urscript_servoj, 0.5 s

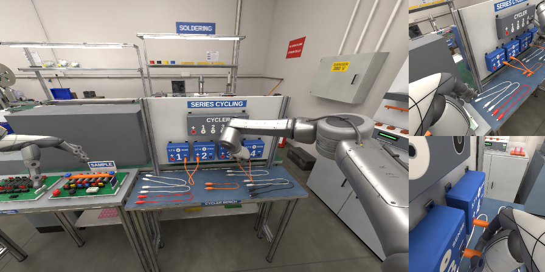R joints 92 48 -91 78 -113 85 -25, 751 -230 892, 48 14 -87, -2 -99 -17, 0, tips 18 41 121, 19 64 122, 7 48 68, -11 47 60. L joints 33 109 -19 118 125 -53 13, 511 401 1060, -12 -32 -94, -94 34 0, 104, tips 9 10 133, 25 -112 135, 6 -113 135, -11 -113 131. Torso joints 609. Base. Camera 143 -5 1340, 90 -7 -44, -8 -100 0
servoj([1.6101, 0.8453, -1.5956, 1.3675, -1.9798, 1.4858, -0.4444]) # right
rq_move(255) # right
set_thumb([0.018, 0.041, 0.121]) # right
set_index([0.019, 0.064, 0.122]) # right
set_middle([0.007, 0.048, 0.068]) # right
set_ring([-0.011, 0.047, 0.060]) # right
servoj([0.5731, 1.9058, -0.3337, 2.0580, 2.1838, -0.9313, 0.2256]) # left
rq_move(0) # left
set_thumb([0.009, 0.010, 0.133]) # left
set_index([0.025, -0.112, 0.135]) # left
set_middle([0.006, -0.113, 0.135]) # left
set_ring([-0.011, -0.113, 0.131]) # left
set_torso([0.609])
set_base([0.000, 0.000, 0.0000])

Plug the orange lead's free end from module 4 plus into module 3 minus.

servoj([1.6052, 0.8276, -1.5929, 1.3191, -1.9810, 1.4718, -0.4707]) # right
set_thumb([0.022, 0.072, 0.104]) # right
set_index([0.026, 0.033, 0.101]) # right
set_ring([-0.011, 0.046, 0.060]) # right
servoj([0.5761, 1.8951, -0.3324, 2.0555, 2.1730, -0.9393, 0.2330]) # left
